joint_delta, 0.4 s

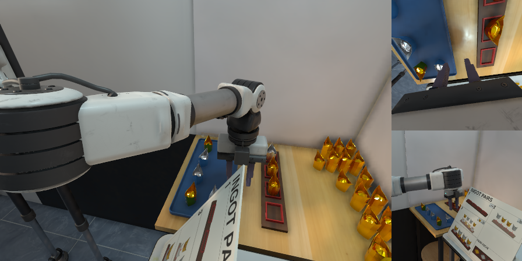R joints 31 98 -101 95 -86 82 -30, 764 123 830, 2 -8 -100, 100 5 1, 37. Torso joints 599. Base. Camera 754 -297 1233, -20 83 -53, 98 22 -2

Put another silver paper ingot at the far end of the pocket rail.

R556525488626485506531500 B500500500
